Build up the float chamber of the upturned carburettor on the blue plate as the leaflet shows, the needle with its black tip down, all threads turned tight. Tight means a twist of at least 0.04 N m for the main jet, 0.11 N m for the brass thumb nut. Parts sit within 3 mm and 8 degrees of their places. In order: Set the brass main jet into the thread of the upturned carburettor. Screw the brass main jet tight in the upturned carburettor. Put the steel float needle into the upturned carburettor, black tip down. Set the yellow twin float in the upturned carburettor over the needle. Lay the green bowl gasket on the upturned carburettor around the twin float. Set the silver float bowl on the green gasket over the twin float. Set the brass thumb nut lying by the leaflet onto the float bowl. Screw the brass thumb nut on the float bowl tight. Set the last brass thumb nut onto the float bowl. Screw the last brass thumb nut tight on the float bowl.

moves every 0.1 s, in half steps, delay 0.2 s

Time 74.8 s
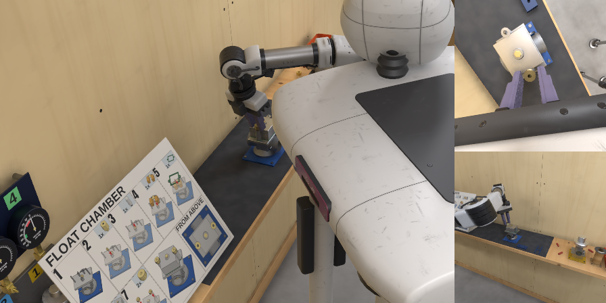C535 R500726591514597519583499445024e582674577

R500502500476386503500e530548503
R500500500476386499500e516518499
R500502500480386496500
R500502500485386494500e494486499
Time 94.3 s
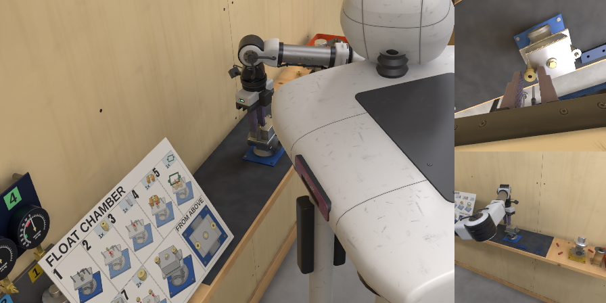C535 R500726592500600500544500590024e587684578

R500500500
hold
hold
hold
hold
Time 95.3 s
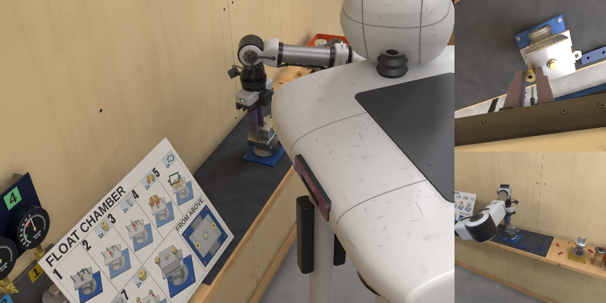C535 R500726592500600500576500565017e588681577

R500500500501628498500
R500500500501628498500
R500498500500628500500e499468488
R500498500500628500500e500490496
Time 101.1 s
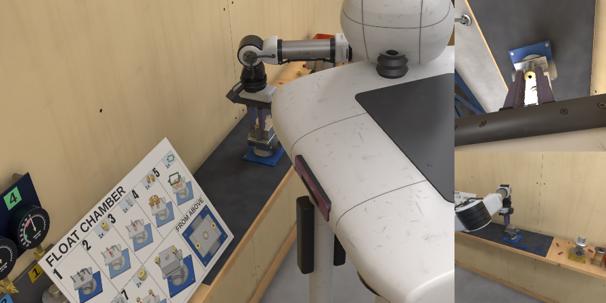C535 R500727592500600500420500560017e588671573

R499498502500576500500
R500500500500570500500
R499500502500546500500
hold
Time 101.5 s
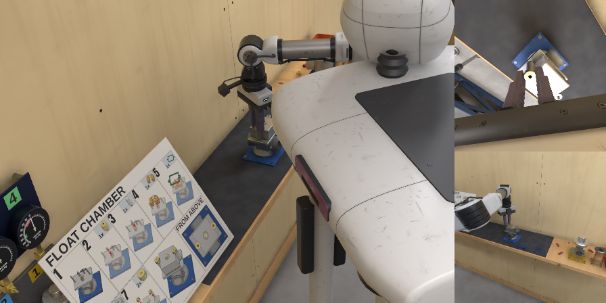C535 R500727591500600500460500592017e588668572

hold
hold
R499500502500518500500
R499500502500532500500
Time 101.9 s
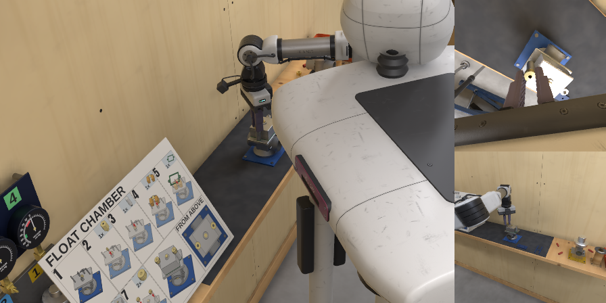C535 R500727592500600500468500595016e588667572

R499500502500526500500
hold
hold
R499498502502500501510
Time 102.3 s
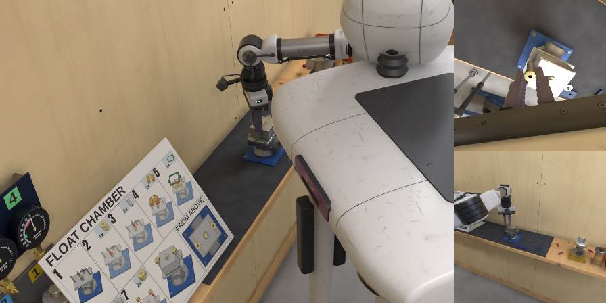C535 R500727591500600500483500599017e588666571

R499498502502500501507
hold
R499500502500500500500
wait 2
R500496500
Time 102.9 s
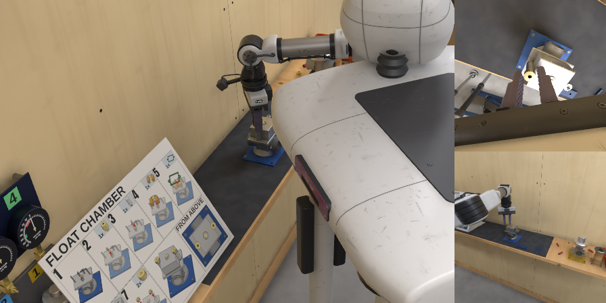C535 R500727592500600500483500599024e588665571

R500484500e500500500
R500470500500494500500e501498498
R502466505500466500500
R505470512500434500504
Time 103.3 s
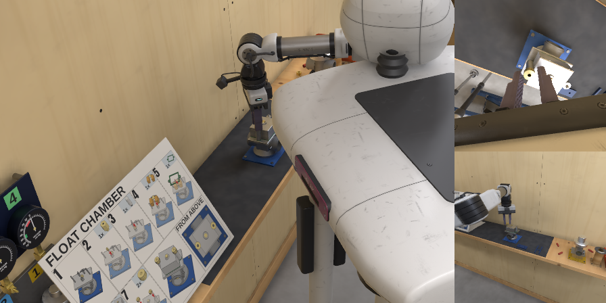C535 R500724592500600500482500598024e588665571

R507478517500414500500
R507484517500408500500
R506484514500406500500
R506486514500406500500
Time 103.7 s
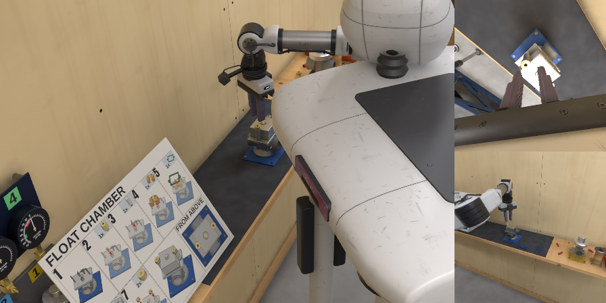C535 R501718595500600500434500575024e588669573

R506488514500406500500
R506488514500406500500e495530513
R506488514500404500500e496528512
R506488514500404500500e497500501
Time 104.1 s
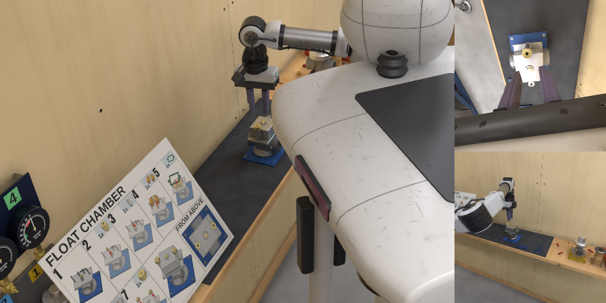C535 R502716598500600500402500519028e587674575

R504490514500406500500e499492497
R504490514500406500500
R504490514500406500500e498496499
R506492514500406500500e502492496
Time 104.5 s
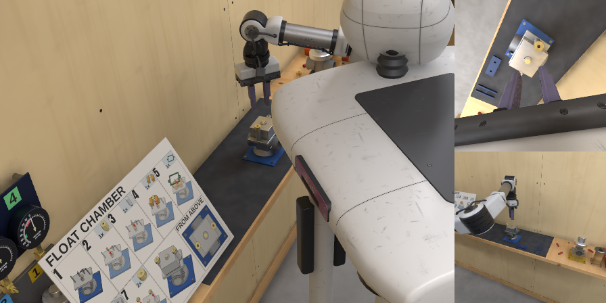C535 R503713601500600500411500454028e587675575

R507490513500406500500
R507490513499404502500e500498500
R504492514500404500500e500488496
R506490514502406501500
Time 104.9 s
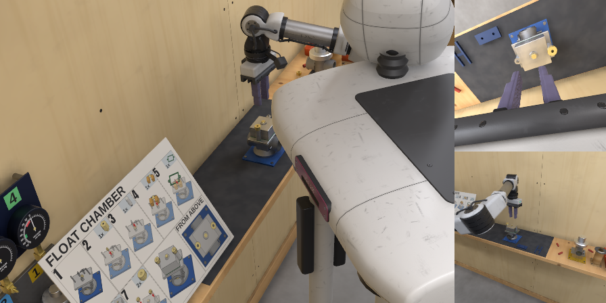C535 R504712603500600500458500409028e587675575

R504490514500406500500e496504503
R505492516499406502500e499492497
R506492514500406500500
R506490514500406500500e499504502
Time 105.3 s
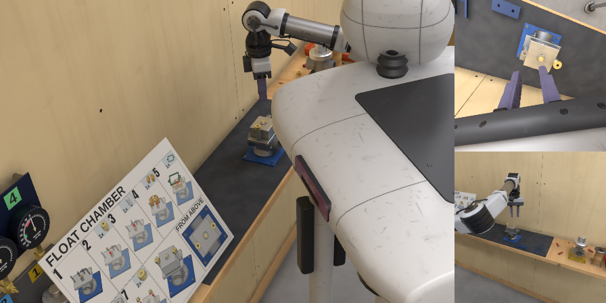C535 R505710606500600500523500403028e586674575

R504492514500404500500e498494499
R505492516500404500500e499492497
R507490517500406500500e497502501
R507492517500406500500e499494497
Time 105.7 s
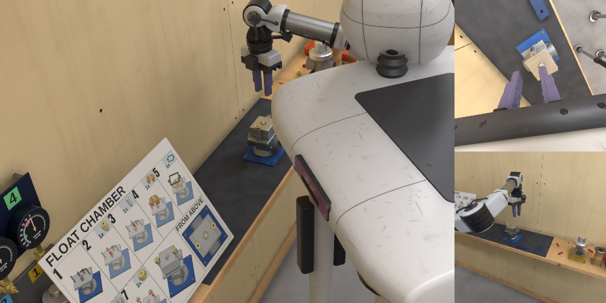C535 R506708609500600500578500438028e586673575

R508492520500406500500e499492497
R509490518500406500500e496502503
R509492521500404500500e495506504
R507496524500408500500e496492498
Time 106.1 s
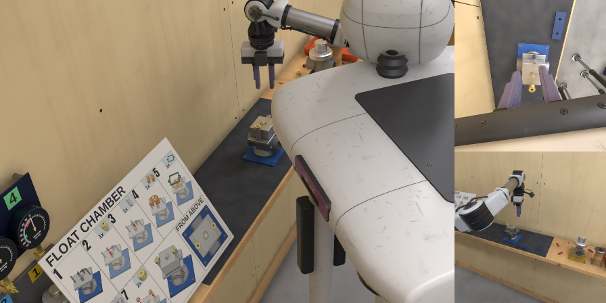C535 R508706613500600500600500499028e585673575

R508500523500430500500e499494497
R508506520500456500500e499504502
R506506514500478500500
hold
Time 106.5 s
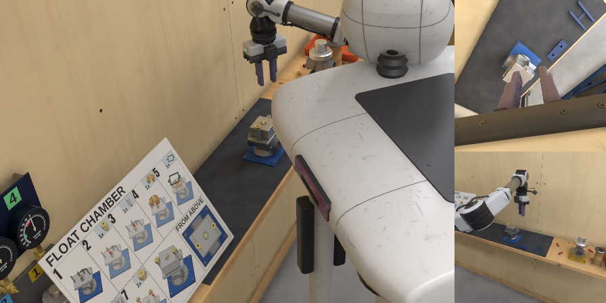C535 R509706618500600500588500547028e585673575

hold
hold
B502498500
B508493500
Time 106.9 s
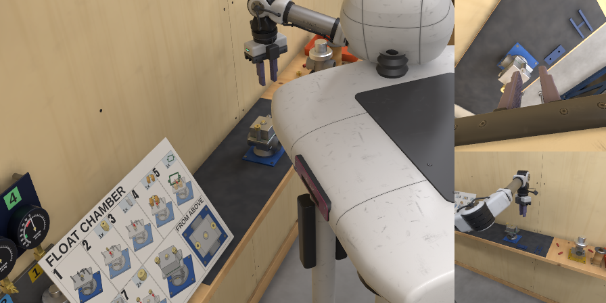C535 R510706618500600500586500551028e584673576

B518486500
B528479500
B536473500
B543467500
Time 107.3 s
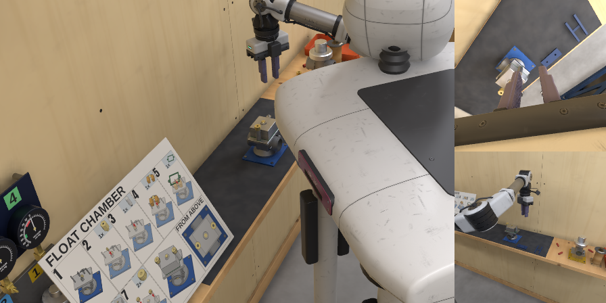C535 R514706628500600500586500551028e588673583

B549462500
B553459500
B555458500
B556457500
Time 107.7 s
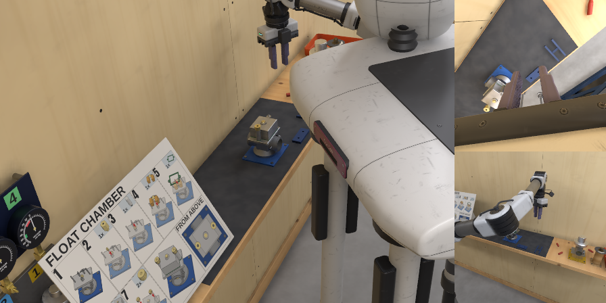C535 R524706651500600500586500550028e597673605

B554458500
B551460500
B546464500
B540469500
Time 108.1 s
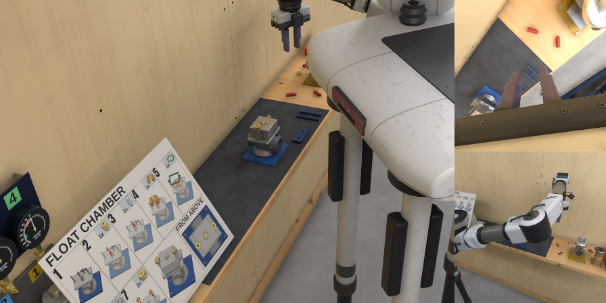C535 R534706674500600500586500550028e608673630

B533475500
B524482500
B515489500
hold
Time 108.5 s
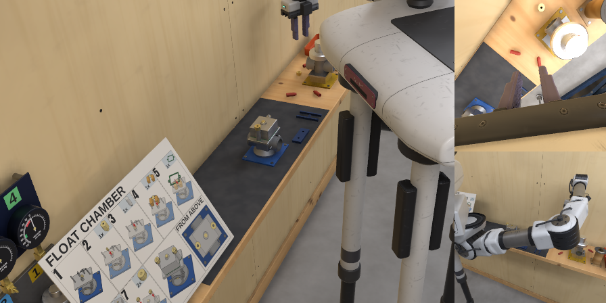C535 R541707690500600500586500550028e615673647

hold
hold
hold
hold
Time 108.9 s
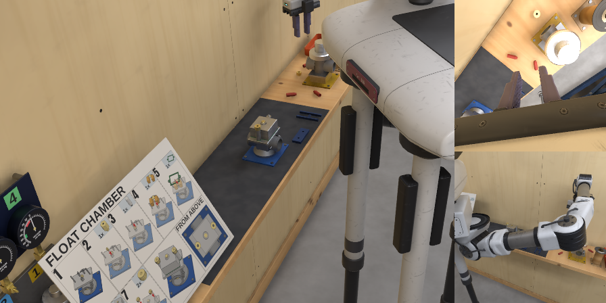C535 R541706691500600500586500551028e616673648

hold
hold
R499506515
R497516535
R497526557
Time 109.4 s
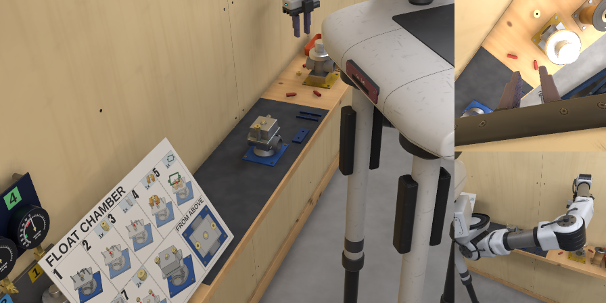C535 R541706691500600500586500550028e616673649

R495534570
R495546574
R496560568
R498572551
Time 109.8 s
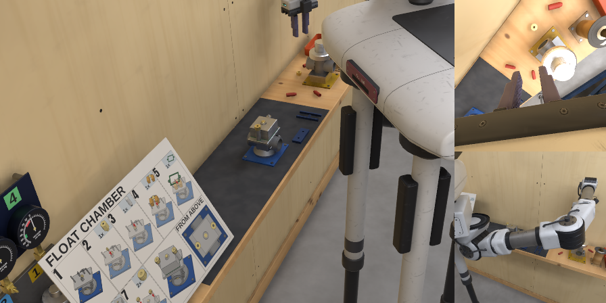C535 R540712703500600499586500550028e609677652

R498582533
R498588517
R499586506
R501572503
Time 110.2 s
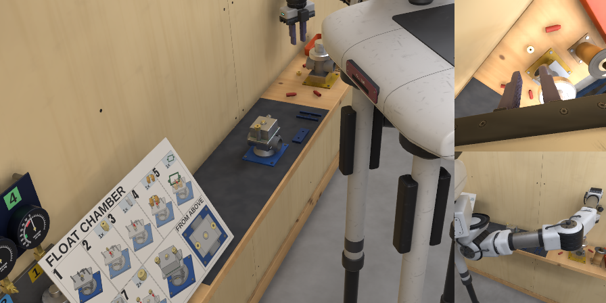C535 R539727712500600499586500551028e606685655

R502554501
R500540500
R500530500
R500518500
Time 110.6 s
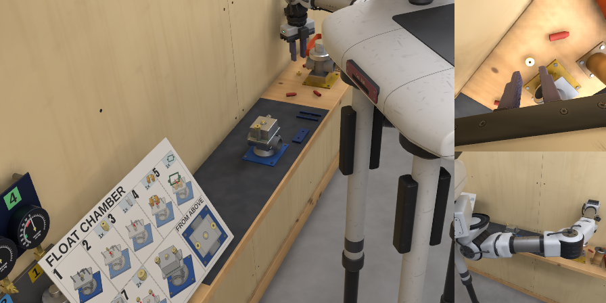C535 R539741713500600500586500551028e608691655

hold
hold
hold
R501512498
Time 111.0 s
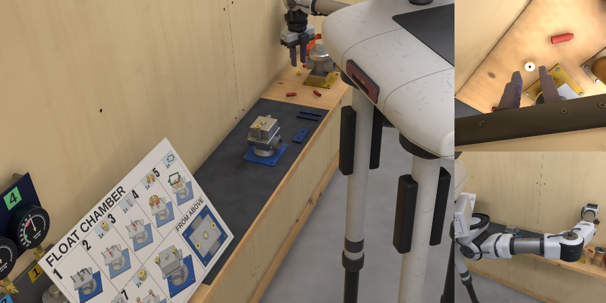C535 R539744713500600500586500551028e608692655

R501526498
R500540500
R498544499
R498536499
R500522500
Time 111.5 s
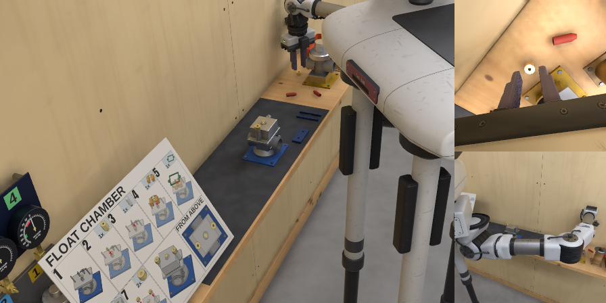C535 R539749713500600500586500551028e609695655

R500510500
hold
hold
R500500500500500500472
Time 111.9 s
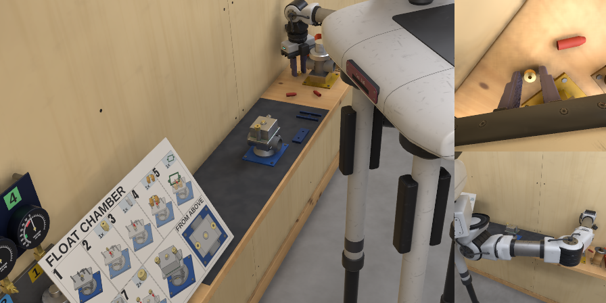C535 R539754712500600500586500551028e609697656

hold
hold
hold
hold
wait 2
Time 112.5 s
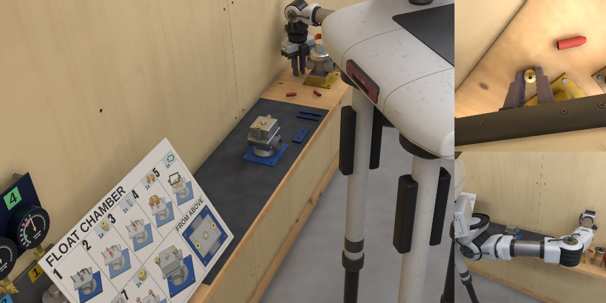C535 R539754712500600500586500551017e609697656

hold
R500480500
R500456500
R500422500
R498400495
R491392470500494500500
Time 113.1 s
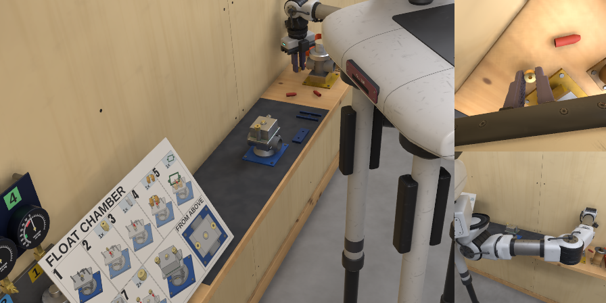C535 R539746712500600500586500551017e609693655

R480406440500484500500
R469432404500472500500
R462458380498462499500
R459474367498454499500
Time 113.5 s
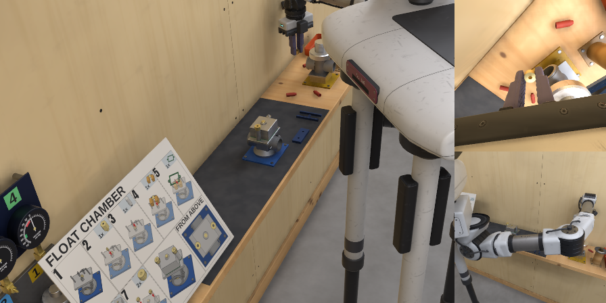C535 R536727702500600501581500559017e611683653

R456480366497450501500
R457482364497446501500
R457484364498442499500
R457486364498440499500
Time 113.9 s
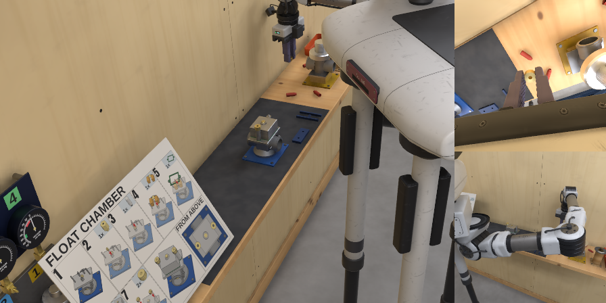C535 R528722675500600501556500583017e613681652

R455488363498440499500
R455490363497442501500
R456490361497444501500
R456494361497446501500
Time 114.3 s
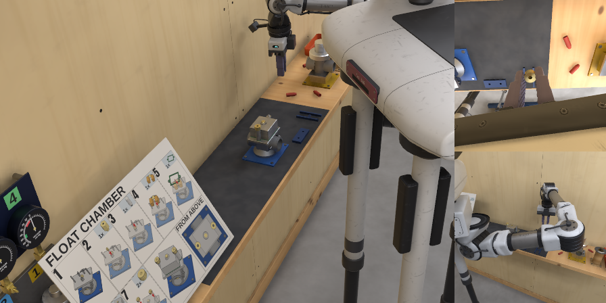C535 R520719647500600501518499598017e607679653

R455496363498450499500
R458500374498458499500
R464506388500468500500
R473512418499480502500
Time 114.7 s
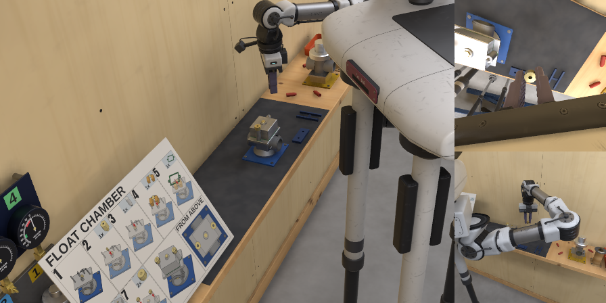C535 R511718620501600501484499599017e592677655

R482516448497488501500
R492512477
hold
R498500499
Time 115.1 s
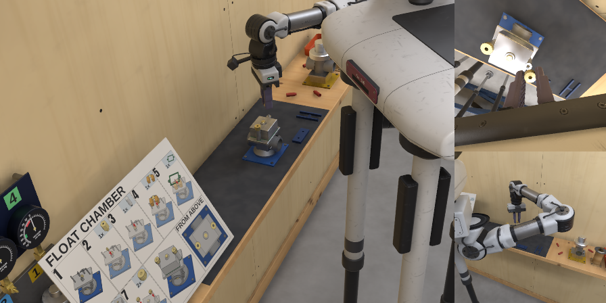C535 R508720608500600500474500596017e583677655

hold
R500502500
R504514500
R508528502
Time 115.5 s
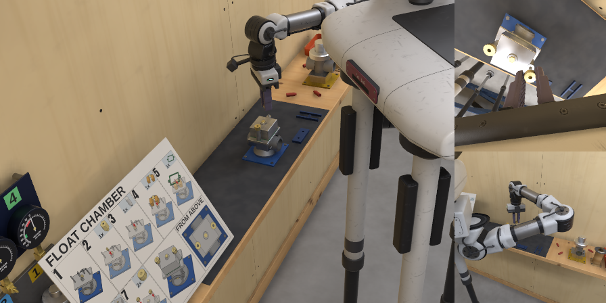C535 R508720608500600500474500597017e583677655

R506528501
R502520501e506502501
R500510500
hold
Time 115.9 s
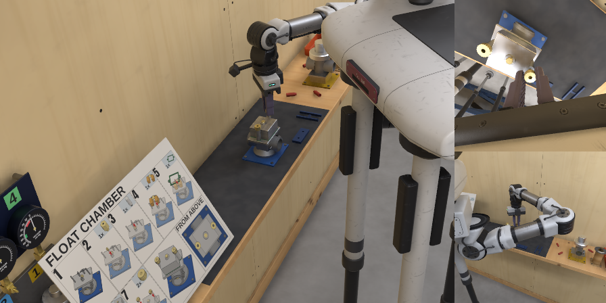C535 R509725608500600499474501597017e584679655

R500500500502500501500
hold
R500500500500508500500
R500500500500550500500
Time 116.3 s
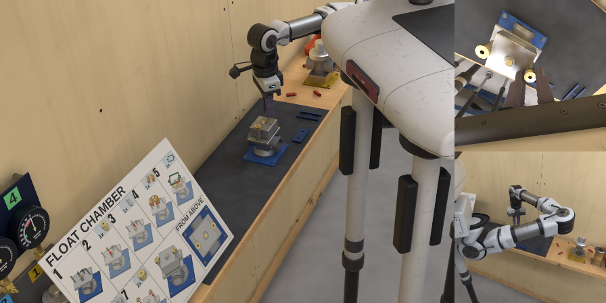C535 R509726608500600500474500597017e584679655

R500500500500594500500
R500498500502620501500
R500500500500624500500e509472491
R499500502500624500500e507484495
